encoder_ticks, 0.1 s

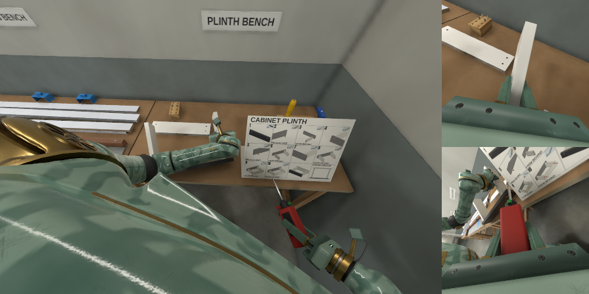R joints -16 44 -25 123 -110 40 -26, 276 -102 148, 31 85 -43, 55 -53 -65, 42. L joints 18 27 -41 100 10 -110 -59, 478 311 126, 56 60 -57, 73 -69 -1, 18. Torso joints 462. Base. Head 33 54. Camera 91 40 670, 49 32 -81, 55 -83 0
1860,2550,1760,3451,794,2502,1756,42,2252,2352,1579,3183,2167,794,1377,18,462,0,0,2048,2429,2666

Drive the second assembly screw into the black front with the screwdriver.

1860,2550,1761,3452,795,2501,1755,32,2242,2343,1530,3179,2057,776,1428,0,462,0,0,2048,2429,2666
